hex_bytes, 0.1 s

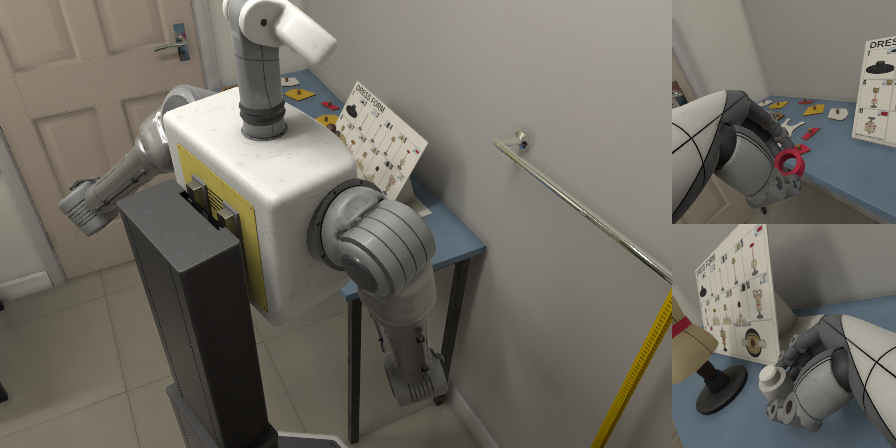R 88 1057 1187, -62 47 63, 70 -4 71, 29, tips 15 29 134, 26 73 135, 7 74 135, -12 47 60. L -340 915 1476, 45 86 23, -14 32 -94, 28, tips 15 -30 134, 25 -74 135, 7 -74 135, -11 -46 60. Base. Camera 1916, -1 64 77, 100 1 0

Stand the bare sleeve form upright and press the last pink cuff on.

800800800800800800DE8800800800800800800800800800800800800800800800800800800DF9800800800800800800800800800800800800800800800
